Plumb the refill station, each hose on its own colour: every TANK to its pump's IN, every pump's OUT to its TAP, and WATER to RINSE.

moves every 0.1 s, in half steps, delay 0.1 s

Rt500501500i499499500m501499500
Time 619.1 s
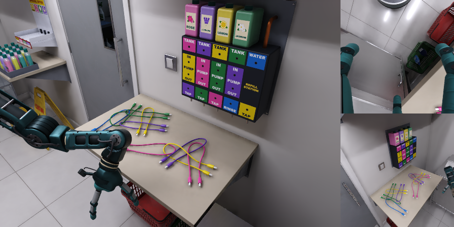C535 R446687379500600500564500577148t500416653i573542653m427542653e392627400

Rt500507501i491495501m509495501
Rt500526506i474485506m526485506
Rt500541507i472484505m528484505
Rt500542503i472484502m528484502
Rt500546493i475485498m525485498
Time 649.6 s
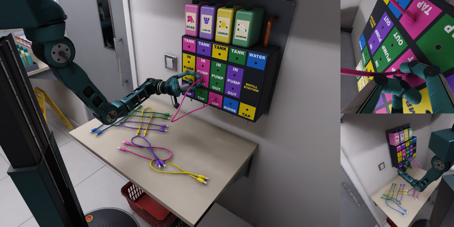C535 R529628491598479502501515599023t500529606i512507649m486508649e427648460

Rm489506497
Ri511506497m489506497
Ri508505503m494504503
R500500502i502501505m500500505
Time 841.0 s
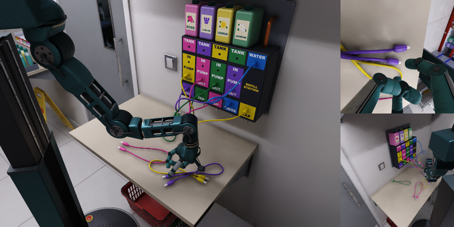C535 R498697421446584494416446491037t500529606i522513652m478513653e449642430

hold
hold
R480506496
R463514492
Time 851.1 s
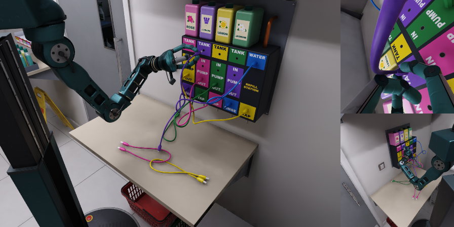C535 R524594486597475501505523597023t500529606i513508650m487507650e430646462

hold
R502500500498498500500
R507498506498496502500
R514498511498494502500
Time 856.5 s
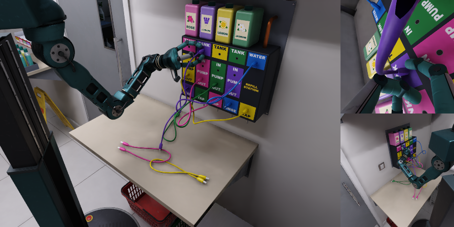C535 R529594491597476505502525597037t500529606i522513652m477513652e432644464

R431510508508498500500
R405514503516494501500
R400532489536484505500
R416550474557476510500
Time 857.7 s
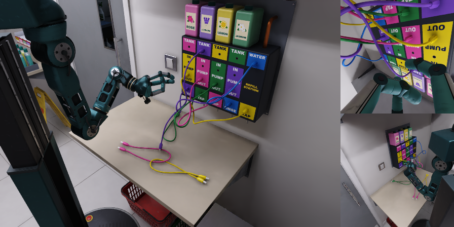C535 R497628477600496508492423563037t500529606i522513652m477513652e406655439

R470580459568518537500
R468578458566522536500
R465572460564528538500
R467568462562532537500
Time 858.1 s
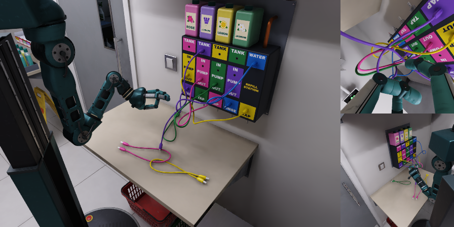C535 R491643469599516499516405526037t500529606i522513652m477513652e402655433

R471562465560536537500
R474560466558540537500
R480558469555542538500
R483560472553542538500
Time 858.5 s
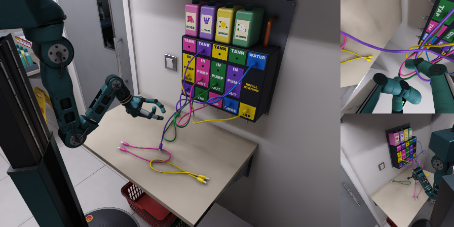C535 R484658460587547487543414472037t500529606i522513652m477513652e398655432

R487562475553542538500
R488564477555540540500
R490566480555540540500
R489568483554538542500
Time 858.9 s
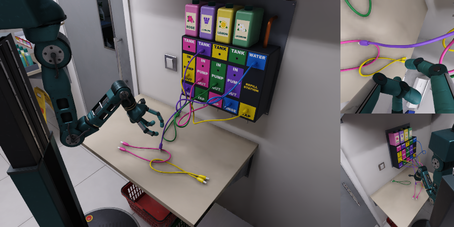C535 R481670455569571486548441435037t500529606i522513652m477513652e398655433

R486568489557534541500
R485564493560534537500
R485556495562536534500
R486546497563536532500
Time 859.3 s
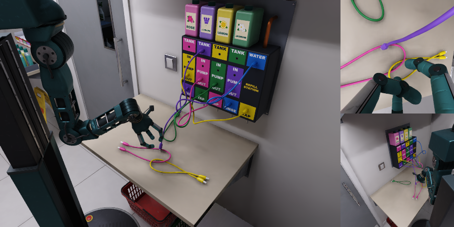C535 R477686453541591508535492407037t500529606i522513652m477513652e398655436

R490538500564538528500
R496530501562538525500
R500522500561542523500
R504516499561544523500
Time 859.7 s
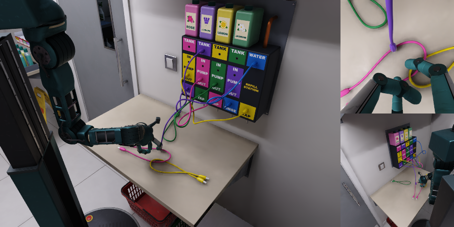C535 R475694454529587540506540408037t500529606i522513652m477513652e398655437

R507514497559544523500
R509512496554542524500
R509510494546536522500
R507508495537530518500
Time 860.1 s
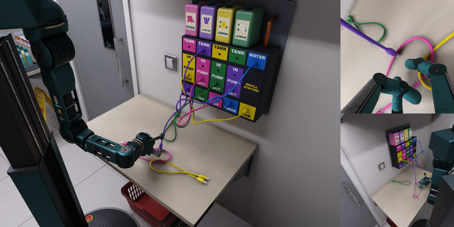C535 R477696454531571563471570435037t500529606i522513652m477513652e398655438

R505506497524520511500
R502504498515512507500
R502502498507506504500
R500502500502502502500
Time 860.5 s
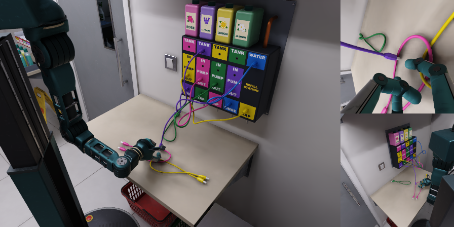C535 R478697453535562570458577452037t500529606i522513652m477513652e398655439

hold
R500500500
R502500502
R505498513496506499500
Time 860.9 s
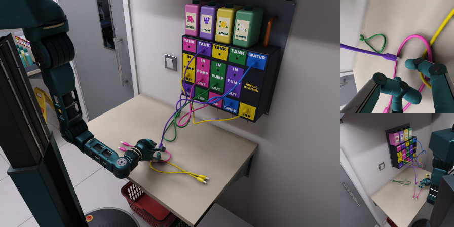C535 R478697453534563570457577452037t500529606i522513652m477513652e398654439

R511496525494510499500
R513496533494510499500
R517496534496508499500
R520498533
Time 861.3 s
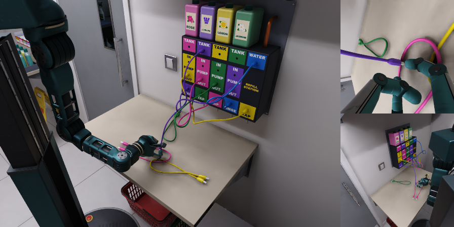C535 R481696459539565565455575452037t500529606i522513652m477513652e393654440

R521500527
R517500518
R510500512
hold
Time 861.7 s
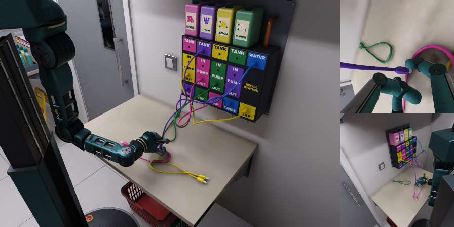C535 R484696464539565565454575452037t500529606i522513652m477513652e393654439

hold
R500500500
hold
Ri490494500m509495500
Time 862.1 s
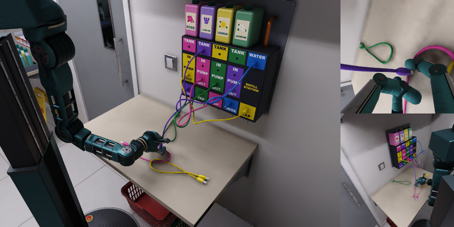C535 R484696464539565565454575452037t500529606i522513652m477513652e393654438

Ri480488491m520489492
Ri478487488m522487488
Ri478487484m522487485
Ri478487484m522487484
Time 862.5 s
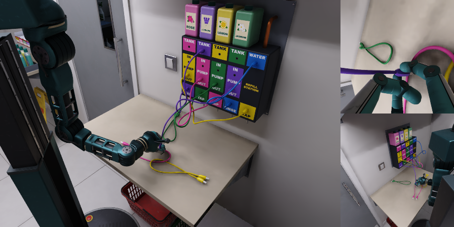C535 R484696464539565565454575452023t500529606i512507650m486508650e393654438

hold
hold
hold
hold
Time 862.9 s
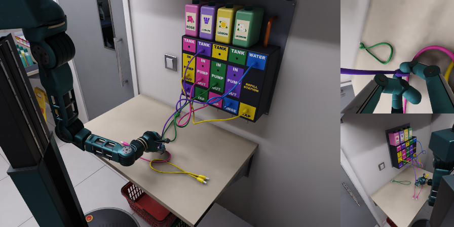C535 R484696464539565565454575452023t500529606i512507650m486508650e393654438

hold
R500486492497500495500
R502470480492500490500
R513456460478498477500
R525446440461498461500
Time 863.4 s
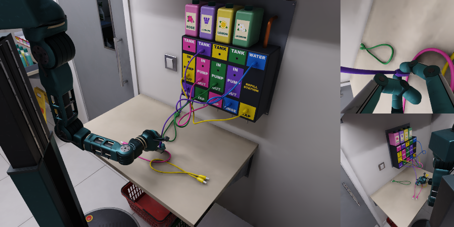C535 R485691460544566560461575447023t500529606i512507650m486508650e393654439

R534444425449498450500
R539446422444498447500
R541446423440496446500
R538444424438496446500
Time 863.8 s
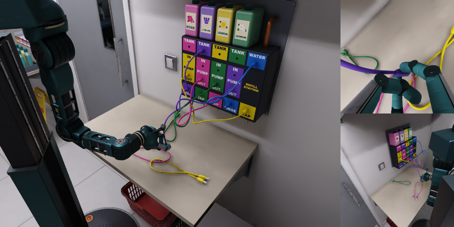C535 R494680443568564536487558420023t500529606i512507650m486508650e394654440

R534442427437494448500
R531438431437494450500
R528434436435494451500
R523432439434492453500
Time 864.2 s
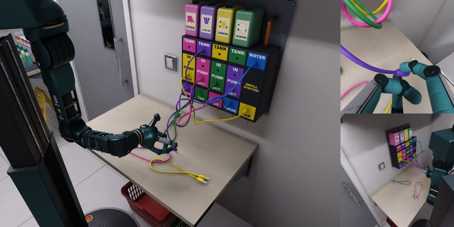C535 R501667428588546513505518402023t500529606i512507650m486508650e397654439

R517432446434490455500
R517430450434490455500
R513428458431490457500
R508430463431490461500
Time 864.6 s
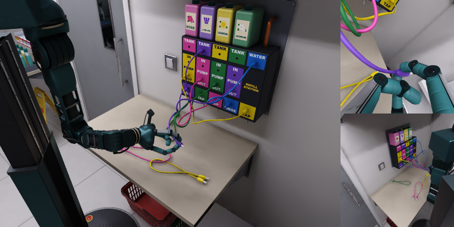C535 R504651418598520504511469406023t500529606i512507650m486508650e400655437

R503430468428490462500
R502432472428488464500
R501438478427488468500
R500440480425488470500
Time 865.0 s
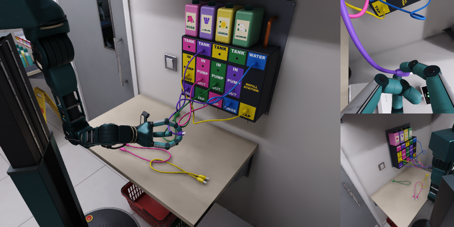C535 R505637412600498508504424435023t500529606i512507650m486508650e404655434

R501448484424488474500
R503454486423486478500
R509460488422486482500
R513466486421488485500
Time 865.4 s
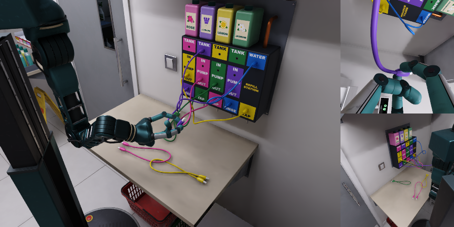C535 R505627409597489522493402484023t500529606i513507650m487508650e409654430

R521474486420490491500
R530480484419490495500
R544484483420492504500
R559488482421496508500
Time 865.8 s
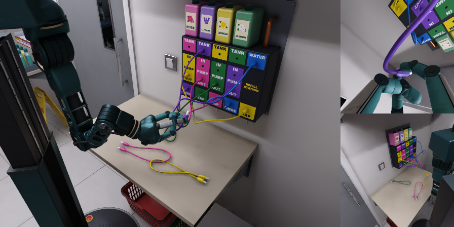C535 R511623406595502532489409539023t500529606i513507650m487508649e418653423

R579482486421500514500
R594474491421504518500
R605456508426510521500
R608440529432514522500
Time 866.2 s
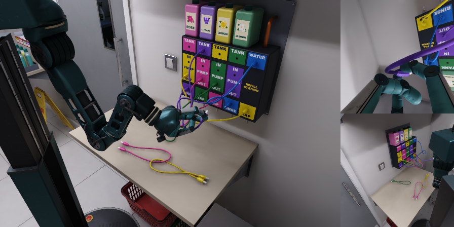C535 R530618404593528522498442581023t500529606i513507650m487508649e440645420

R598424559443518519500
R579416582456520515500
R556418604469520510500
R539430616480518508500
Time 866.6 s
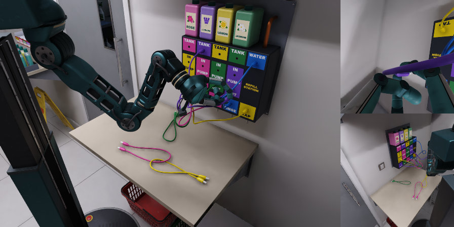C535 R547603419590543499514472595023t500529606i513507650m487508649e464630436

R527462626494510507500
R518498626507502508500
R507544614518498510500
R498574596522496513500
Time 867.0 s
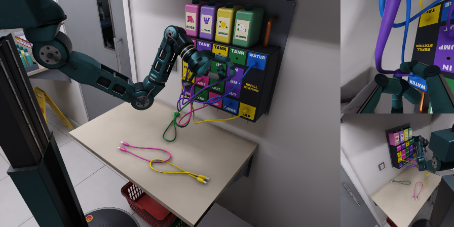C535 R551601445588548497519471594023t500529606i513507650m487508649e468623453

R504570578518498512500
R517548567509500508500
R522522550504502503500
R520508533
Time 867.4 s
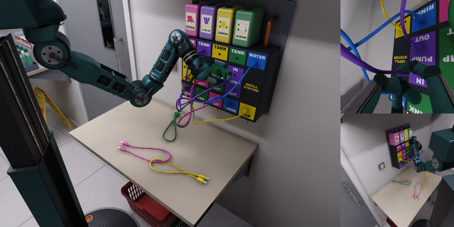C535 R553612459585553501521465591023t500529606i513507650m487508649e466623459

R511500515
hold
hold
R498498498
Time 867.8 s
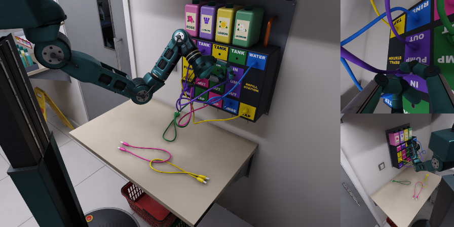C535 R554612461585553501522465591023t500529606i513507650m487508649e466622460

hold
hold
R507500508500496502500
R513500515499494504500
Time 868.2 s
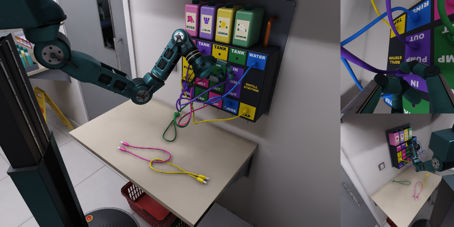C535 R555612461584554502521465591023t500529606i513507650m487508649e466622460

R515500515499494504500
R513500515
R510500512
R508498512
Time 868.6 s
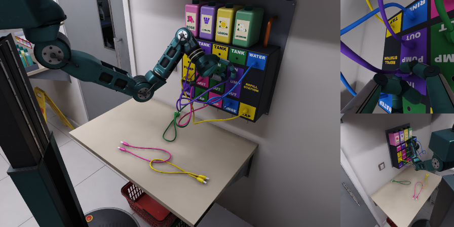C535 R557612464583555503519465592023t500529606i513507650m487508649e468620460

R506500511
R508502512
hold
hold
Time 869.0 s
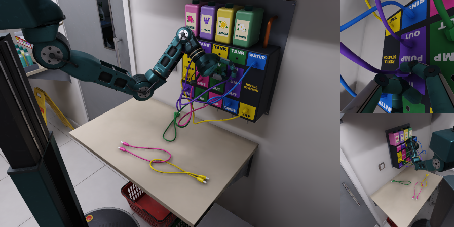C535 R558612464583555503520465592023t500529606i512507650m487508649e468619461

hold
R514504521498498500500
R522506533496496501500
R521506535
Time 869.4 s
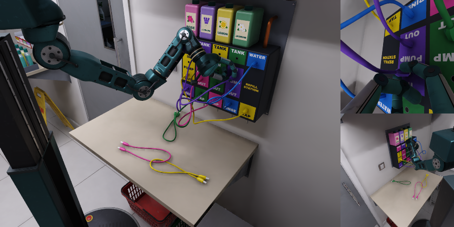C535 R559612465583556502520467592022t500529606i512507649m487508649e469618462

R519506535
R519508535
R519508535
hold
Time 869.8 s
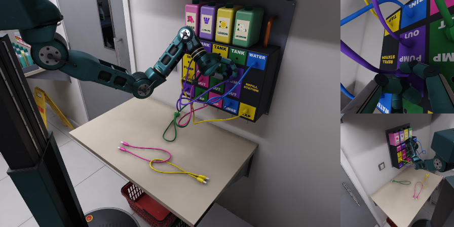C535 R559612466583556502520467592022t500529606i512507649m487508648e469617463

hold
R520508539500494500500
R522508541
R522508541
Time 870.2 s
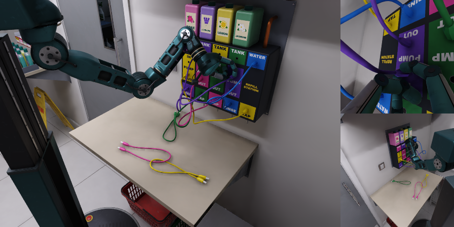C535 R560612467583555503519467592022t500529606i512507649m487507648e469617463

R518506539500494502500
R519506537
hold
hold
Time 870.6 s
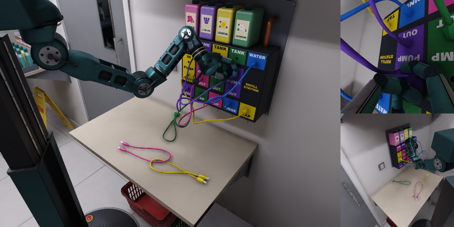C535 R560612467583556503519467593022t500529606i512507649m487507648e469616463

R512506523500498498500
R504504509502500498500
R499502504502502498500
R496500499
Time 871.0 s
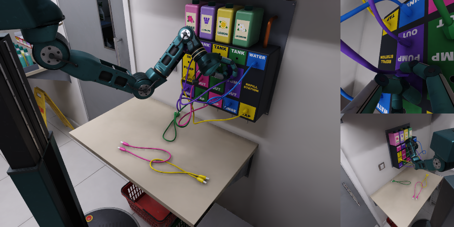C535 R559612467583555503519466592023t500529606i512507649m487508648e469618462

hold
R496500499
R498500500
R498500498
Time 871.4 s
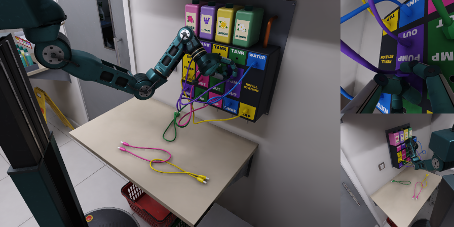C535 R559612466583555504519465592023t500529606i513507649m487508649e468618462

Ri495497495m504497496
R498500498i511506497m489506497
Rm489506497
R498498500i511506497m489506497
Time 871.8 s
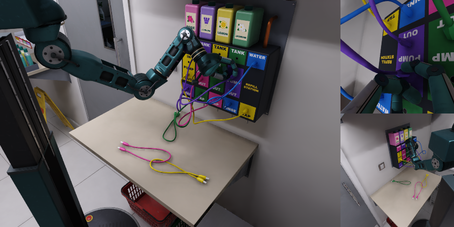C535 R559612466583555503519466592033t500529606i519511647m480512646e468618462

R497498504i508505503m493504503
Ri502501505m500500505
Ri498499505m504498505
Ri496498503m504498503
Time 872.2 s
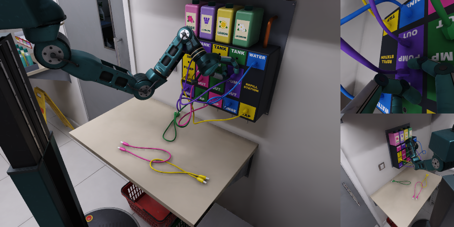C535 R559612466583555503519466592042t500529606i526515650m475515650e468618462

Rm502499502
hold
hold
hold
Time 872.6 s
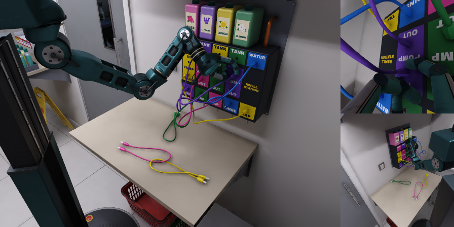C535 R559612466583555503519465592038t500529606i523513652m477513652e468618462

R491486502
R484468501498500500500m501500500
R477436491497500495500
R473414474498500491500
R468418438499502487500
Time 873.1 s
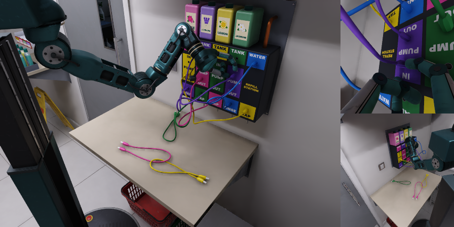C535 R556603465585553503518466592037t500529606i522513652m478513652e470615463

R466440407499502485500
R463478402499504485500
R462504418501506488500
R459524442502506492500
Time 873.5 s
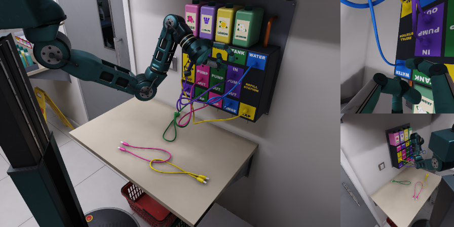C535 R548593448589545501517465592037t500529606i522513652m478513652e469621454

R457530460501504494500
R454538474501502494500
R453542482503500495500
R451544492505498495500
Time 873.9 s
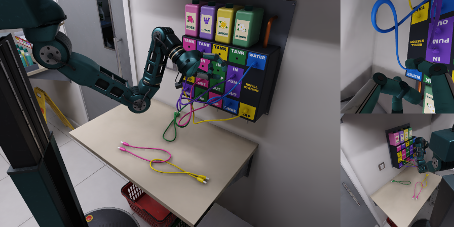C535 R539600440592540500517463591037t500529606i522513652m478513652e461631449

R452544504507498497500
R456546517507496497500
R458546526506494499500
R460544533506494501500
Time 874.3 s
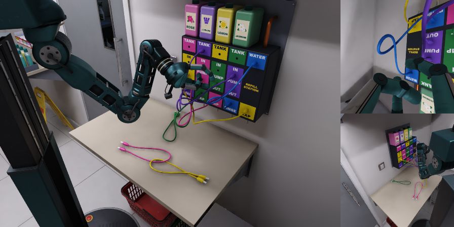C535 R530609441593538503514458590037t500529606i522513652m478513652e450640448

R464542537506494501500
R465540538506492501500
R465538540506492501500
R465538542505492503500
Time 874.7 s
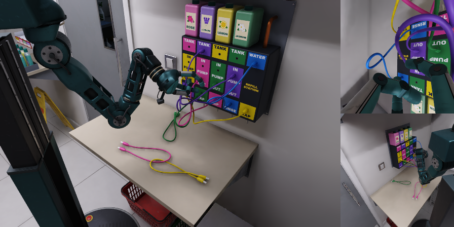C535 R522617449592538510509455589037t500529606i522513652m478513652e439646449

R466538544505492503500
R468538544505490503500
R468538544507490504500
R466538544507490506500
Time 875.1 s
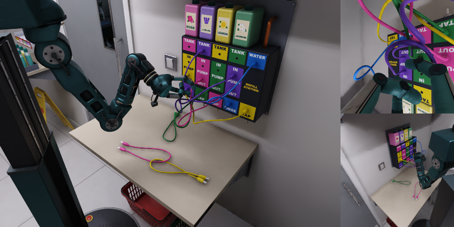C535 R515625458590539517505451587037t500529606i522513652m478513652e430649448

R466538544505492505500
R468536544505492505500
R468538544505490505500
R470536545507490508500
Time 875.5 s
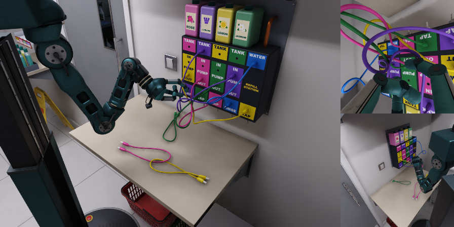C535 R508633468588541523502448585037t500529606i522513652m478513652e422652447

R470536545507492508500
R470538545507492508500
R470540545505492507500
R472538545505492507500
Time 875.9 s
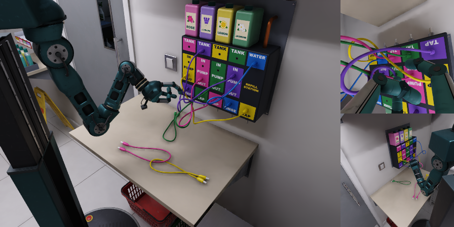C535 R502641477584545530500444583037t500529606i522513652m478513652e417653446

R472538545506492509500
R472540545506492509500
R474542546506494509500
R475546550506494511500
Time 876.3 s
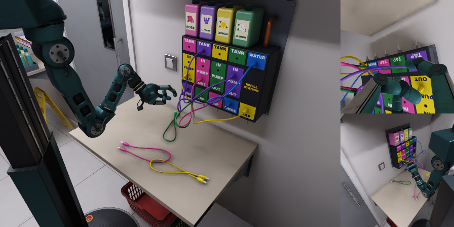C535 R496649487580548536499441581037t500529606i522513652m478513652e413654445

R475550552505494513500
R473558560507494516500
R475566570508496520500
R479578581507498524500
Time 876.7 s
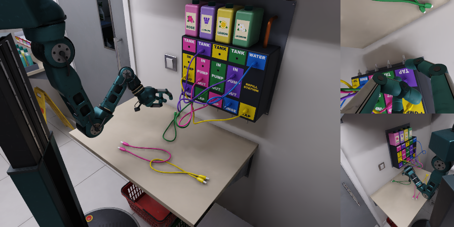C535 R490660498574554541502438578037t500529606i522513652m478513652e413653447

R485588591508498530500
R496596597507500534500
R512594599506502538500
R532588591508504540500
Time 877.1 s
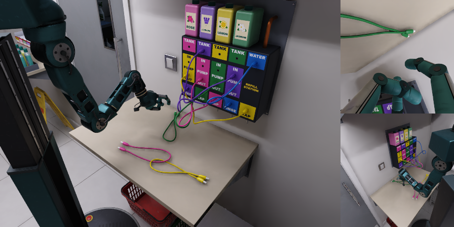C535 R488679517561566544516436575037t500529606i522513652m478513652e420650457

R548578582512506541500
R559558561513506537500
R559538541512506531500
R549520520510506522500
